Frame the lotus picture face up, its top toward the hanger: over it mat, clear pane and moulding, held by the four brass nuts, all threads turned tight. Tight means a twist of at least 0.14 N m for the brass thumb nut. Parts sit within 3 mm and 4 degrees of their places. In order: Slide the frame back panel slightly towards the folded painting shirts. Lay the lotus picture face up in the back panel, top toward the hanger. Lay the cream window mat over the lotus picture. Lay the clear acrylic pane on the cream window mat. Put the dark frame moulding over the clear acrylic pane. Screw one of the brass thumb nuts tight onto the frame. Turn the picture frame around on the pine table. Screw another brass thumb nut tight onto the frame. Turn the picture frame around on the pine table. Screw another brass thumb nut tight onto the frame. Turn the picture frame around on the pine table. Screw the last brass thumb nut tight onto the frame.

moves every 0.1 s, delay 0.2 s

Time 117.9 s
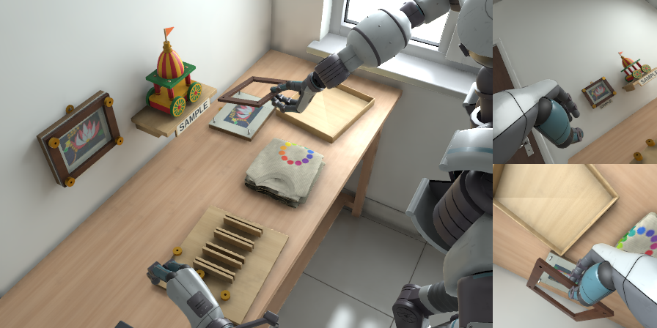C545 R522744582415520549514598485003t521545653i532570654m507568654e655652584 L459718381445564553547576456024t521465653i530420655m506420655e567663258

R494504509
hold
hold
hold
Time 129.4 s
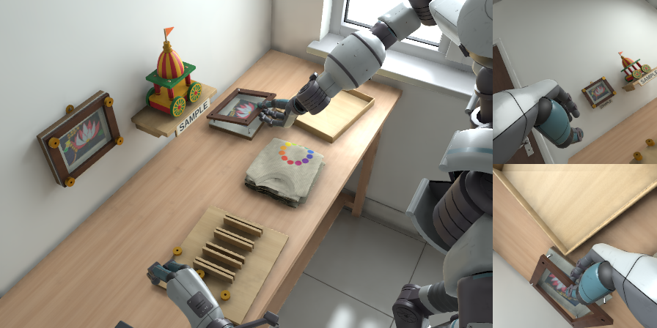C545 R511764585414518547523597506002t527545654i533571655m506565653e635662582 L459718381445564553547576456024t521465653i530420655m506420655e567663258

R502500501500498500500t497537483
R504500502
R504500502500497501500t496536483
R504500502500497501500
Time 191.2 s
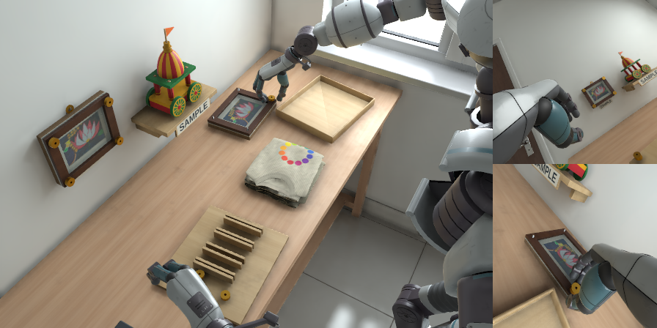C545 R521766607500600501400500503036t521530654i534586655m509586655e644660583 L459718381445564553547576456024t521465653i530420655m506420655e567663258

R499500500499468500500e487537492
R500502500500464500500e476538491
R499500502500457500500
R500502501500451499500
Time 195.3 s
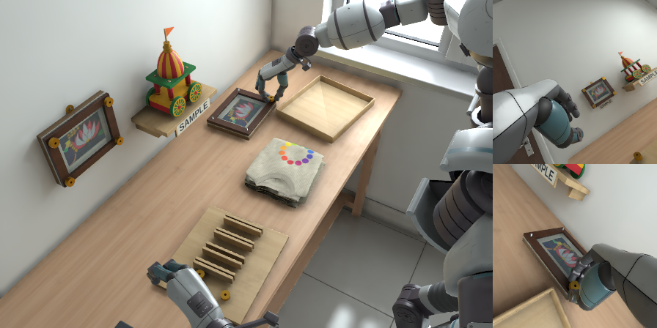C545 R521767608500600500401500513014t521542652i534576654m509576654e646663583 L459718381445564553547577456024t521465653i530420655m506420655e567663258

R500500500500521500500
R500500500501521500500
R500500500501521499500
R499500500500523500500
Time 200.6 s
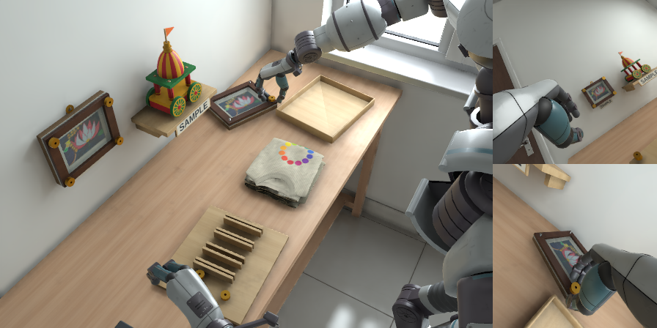C545 R521766607501600501406501535036t522530653i534586654m509586654e644656584 L459718381445564553547577456024t521465653i530420655m506420655e567664258

R499500501499481500500e503521499
R500500501499481500500e506528498
R500500500500479500500e504531497
R500500500500474500500e498534495
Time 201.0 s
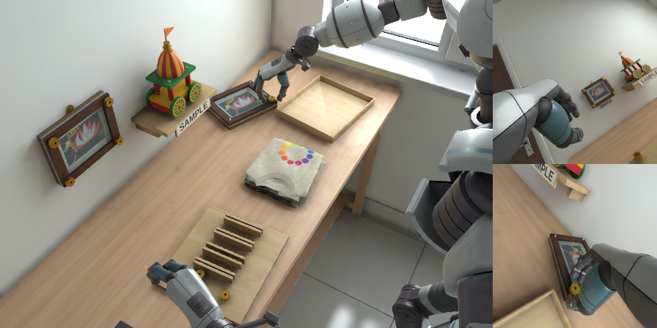C545 R521766607501600501400501507036t522530653i534586654m509586654e644659584 L459718381445564553547576456024t521465653i530420655m506420655e567663258

R499500501500470501500e489536494
R499500501499467501500e482536492
R500501501500462500500e468532491
R500501501500455499500
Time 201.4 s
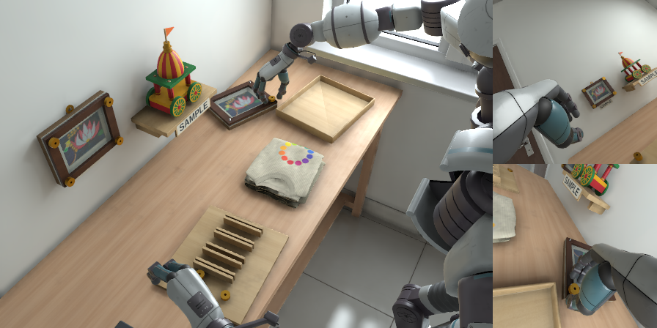C545 R521766607500600501404500471036t522530653i534586654m509586654e643673582 L459718381445564553547577456024t521465653i530420655m506420655e567663258

R499500501500450499500
R498500501500447498500
R497499501501451498500
R497498500501460498500e433493478
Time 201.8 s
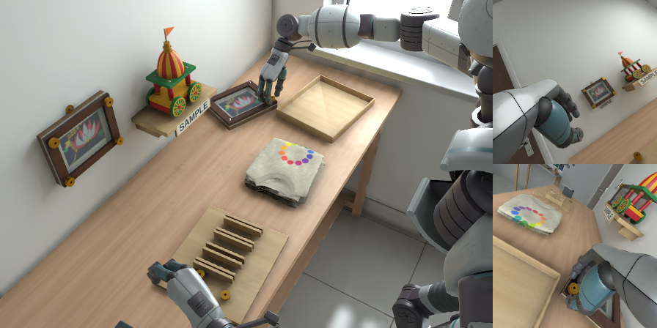C545 R521766607499600500440499420036t522530653i534586654m509586654e626683577 L459718381444564553547576456024t521465653i530420655m506420655e567663258

R500500500501474498500
R500502501
R501504502502497497500
hold
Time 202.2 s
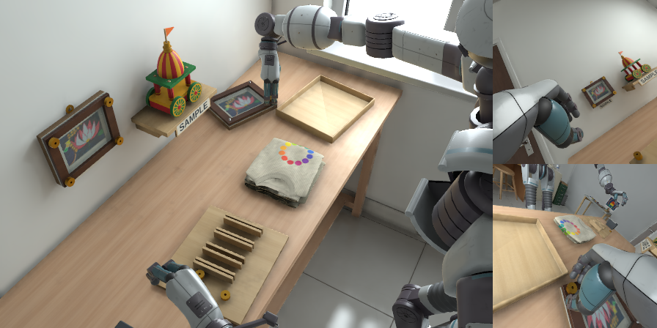C545 R520766607498600499493499400036t522530653i534586654m509586654e601683569 L459719381445565553547576456024t521465653i530420655m506420655e567663258

R500501501501500499500
hold
Rt500499500i500501500
R501500502t500502500i500497500m500497500
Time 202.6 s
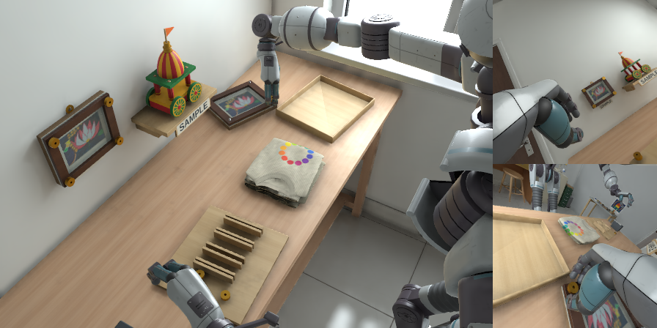C545 R521767607500600500496500400036t522530653i534586654m509586654e598683567 L459718381445564553547577456024t521465653i530420655m506420655e567663258

R501498503t500506500i500494500m500493500
R501497504500501499500t500509500i500490500m500490500
R501497503t500504500i500496500m500497500
R501499502501502500500t500507499i499497499m500497499
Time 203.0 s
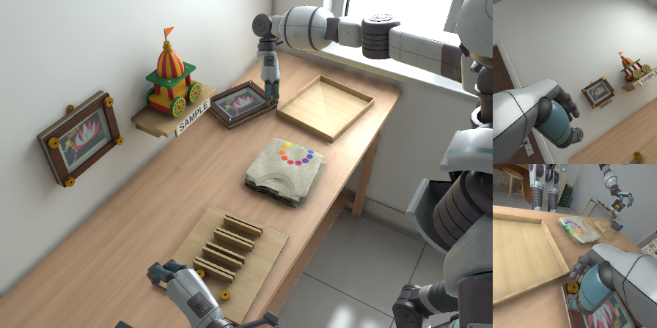C545 R521767607500600500495500400031t522532653i534584654m509583654e598683567 L459718381445564553547576456024t521465653i530420655m506420655e567663258

R501500501501502500500t501513496i499494498m500495497
R501500501500506500500t501515496i499493498m500493497
R500500500500513500500t501509497i499494498m500495498
R500500500500527501500t501510498i499493499m499494499
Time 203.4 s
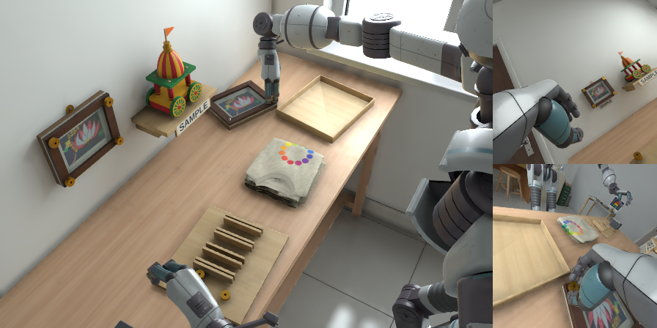C545 R521766608501600501493501400018t522540652i533579654m509578654e599682568 L459718381445564553547577456024t521465653i530420655m506420655e567663258

R501500499500543501500t501512497i499492498m499494498e568501523
R502500500500551501500t502514496i499492498m499493498
R502500499500552502500t502516495i499491497m500493497e575495517
R501500498500548502500e564487513
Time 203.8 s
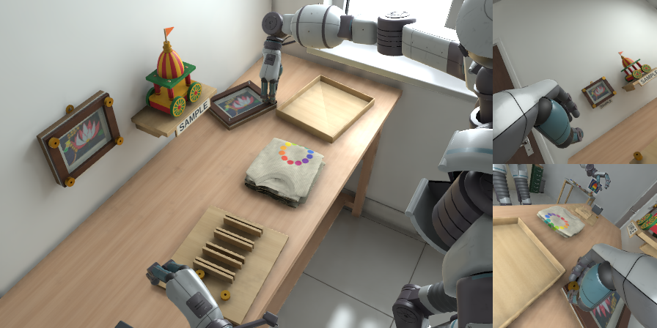C545 R521766608502600501457502410016t522540652i533578654m509576653e615683574 L459718381445564553547576456024t521465653i530420655m506420655e567663258

R500500498500542502500t502518494i499490497m500492497e547476511
R499501498500538502500e532466510
R500501499500534502500e520462508
R501501499500527502500e510466506
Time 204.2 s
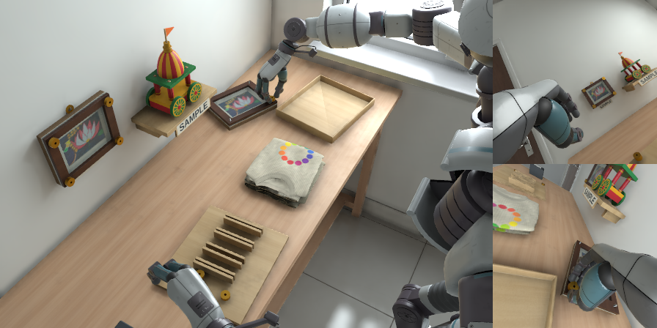C545 R522766608502600501409502458016t522541652i534577654m509576653e640677580 L459718381445564553547577456024t521465653i530420655m506420655e567663258

R501501500500522501500e503470504
R501501500500519500500e497472503
R501501500501519500500
R500501500501519500500
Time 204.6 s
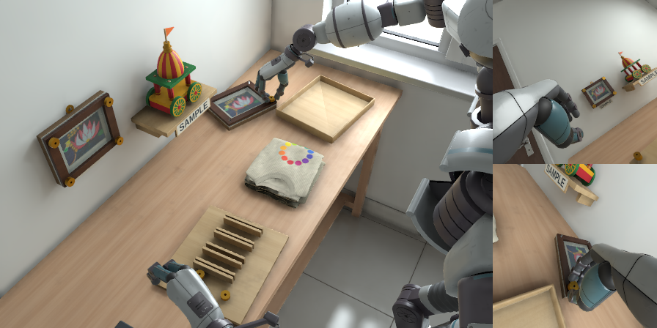C545 R521766608501600500400501499015t522541652i534577654m509576653e645663583 L459718381445564553547577456024t521465653i530420655m506420655e567664258

R500501499500519500500e500492500
R500501499500520500500
R500501500500521500500
R500501500501521500500
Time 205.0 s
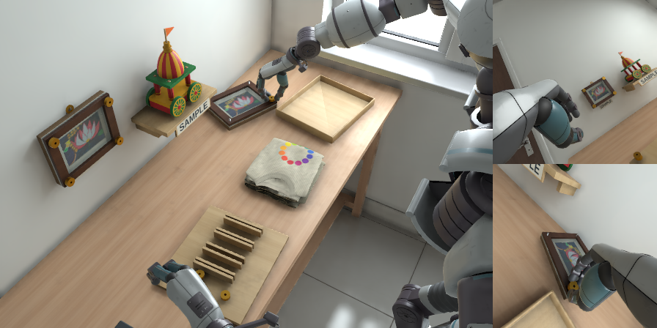C545 R521766608501600500403501526015t522541652i534577654m509576653e643655584 L459718381445564553547577456024t521465653i530420655m506420655e567663258

R499501500501520500500
R499501501501523500500e498507499
R499501501501531500500
R499501501501539500500e482509499
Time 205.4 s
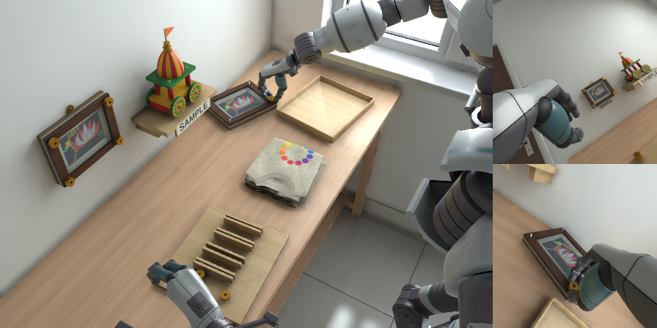C545 R521766608501600500415501553015t522541652i534577654m509576653e644657584 L459718381445564553547577456024t521465653i530420655m506420655e567663258

R499501500501546500500
R499500500501551500500e461509495
R498500500501554499500
R498500500501556499500e447511489
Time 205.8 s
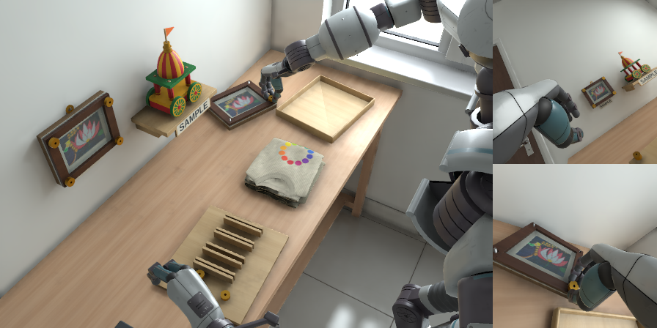C545 R521766608500600500454500589015t522541652i534577654m509576653e638661583 L459719381445565553547576456024t521465653i530420655m506420655e567664258

R499501499500556499500t502516495i497489497
R499500499500556498500e447516483
R499500499500555498500
R499501499500555498500e450519478
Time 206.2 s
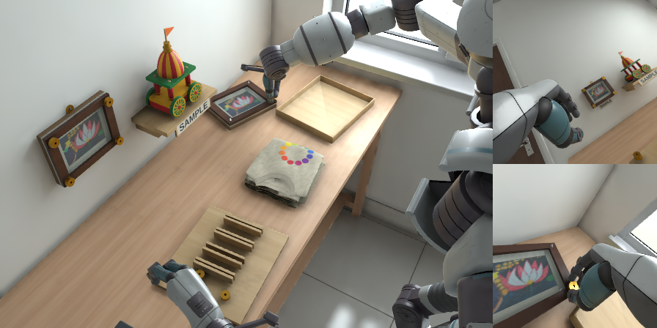C545 R521766608498600500532500595015t522541652i534577654m509575653e619666579 L459719381445565553547576456024t521465653i530420655m506420655e567663258

R500501499500550498500
R500501498499540498500
R500501498499526499500
hold
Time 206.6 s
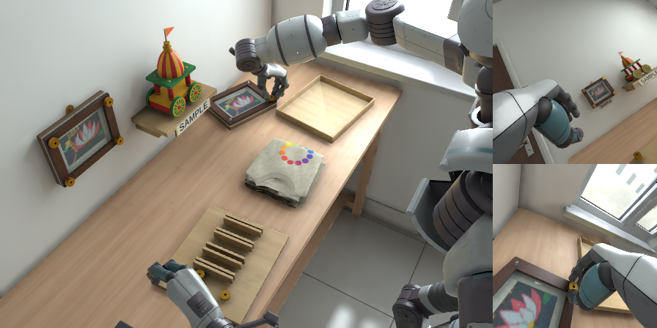C545 R521766608499600501589500545014t522541652i533577655m509574653e600673571 L459718381445564553547576456024t521465653i530420655m506420655e567663258

hold
hold
Rt501516495m500495498
Rt500508498i499495498m500497499
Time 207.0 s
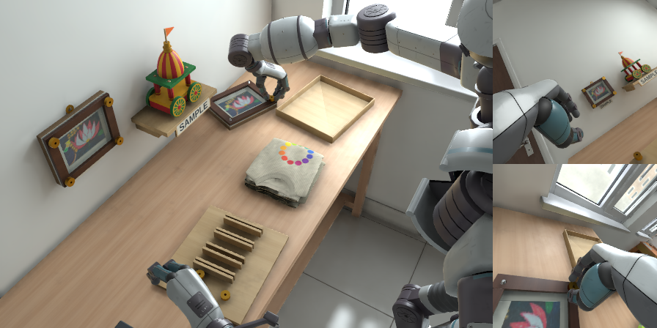C545 R521766608500600501597500524014t522541652i533577655m509574653e595676568 L459718381445564553547576456024t521465653i530420655m506420655e567663258

Rt500499500i499500500m499500500
Ri500501500m500501500
R500500500
R500500500500498500500t500499500i500501500m501501500
R500500500500495500500i500501500m500502500
R500500500500490500500t500494500i500505500m500507500e506493505
R500499500500482500500t499490500i500508499m500511500
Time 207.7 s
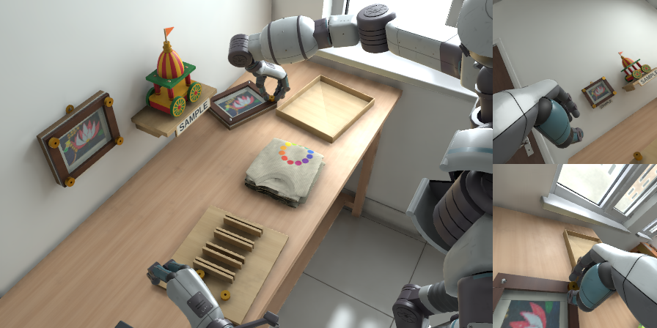C545 R521766608500600500597500525018t522539652i533580655m509576654e595676568 L459718381445564553547576456024t521465653i530420655m506420655e567663258

R500499500500467500500t499492501i500506500m500508501
R501500500500453500500i500503500e536483518
R502500499500447500500
R502500499499445500500i500499500e547481519
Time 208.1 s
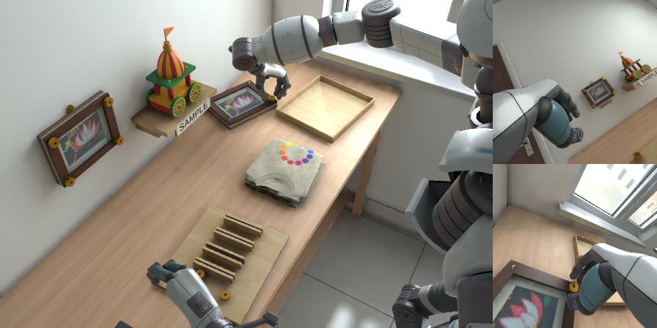C545 R520766608501600500586499552035t521531652i533586654m509586654e601673571 L459718381445564553547577456024t521465653i530420655m506420655e567664258

R502502499499445500500
R501500500499445501500e552484515
R501499500499445501500
R501499500499446501500e550488509
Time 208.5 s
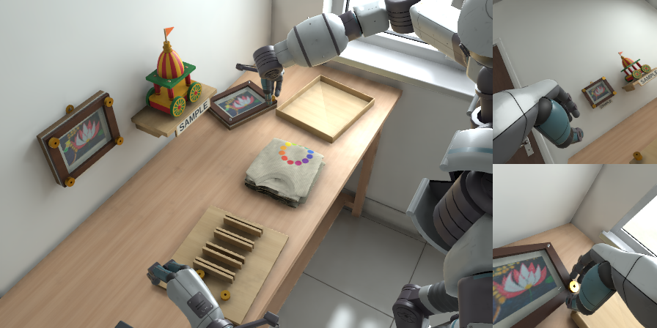C545 R521766608502600501524499597036t521530653i533586655m509586654e619665579 L459718381445564553547577456024t521465653i530420655m506420655e567663258

R501500500499449502500
R500499500498452502500e535490504
R501499501498459501500
R500499502499469501500e510486501
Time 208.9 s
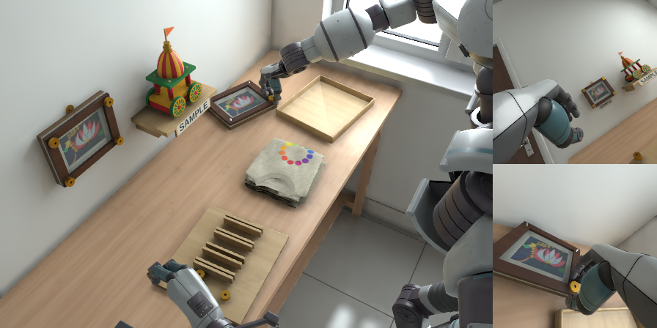C545 R521766607502600501449500586036t521530653i533586655m509586654e638660583 L459718381445564553547577456024t521465653i530420655m506420655e567664258

R500500501499476501500
R499499501499478501500
R501501501499478501500e497489500
R501500502499479501500
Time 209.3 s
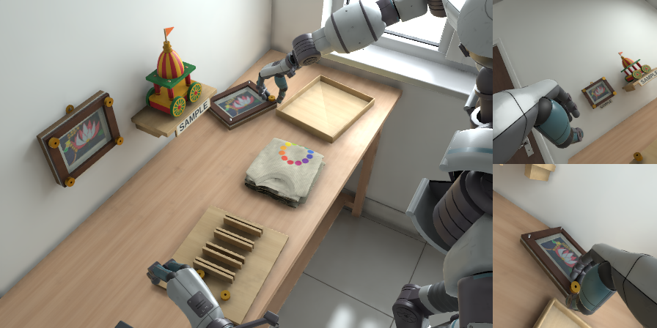C545 R521766607501600501414501551036t521530653i533586655m509586654e643655584 L459718381444564553547577456024t521465653i530420655m506420655e567664258

R499498502499481501500e499501500
R500501501499482500500e505516500
R499500500499482500500e508525499
R500500500500482500500
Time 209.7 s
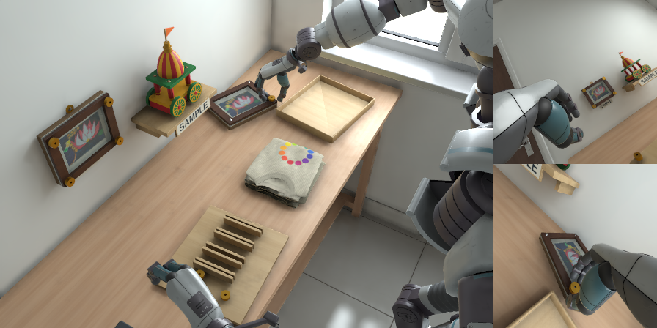C545 R521766608500600501403500522036t521530653i533586655m509586654e642653584 L459718381445564553547576456024t521465653i530420655m506420655e567663258

R500500500500481500500e504527498
R500501500500477500500e500534497
R499500501499472500500e495538494
R499498501499469500500e486536493
